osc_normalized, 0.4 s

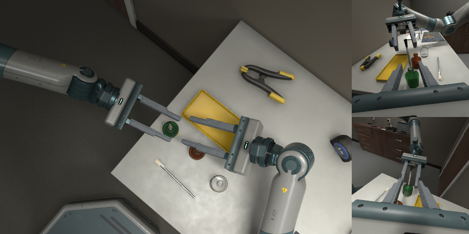R 619 24 124, -31 85 -42, 94 34 0, 50. L 599 74 69, 25 -93 -26, -97 -26 0, 50. Camera 501 -19 1005, 14 11 -99, 64 -77 0

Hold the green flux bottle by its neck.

[0.000, 0.000, 0.000, 0.000, 0.000, 0.000, 0.22, 0.003, 0.001, 0.001, 0.000, 0.000, 0.000, 1.00]
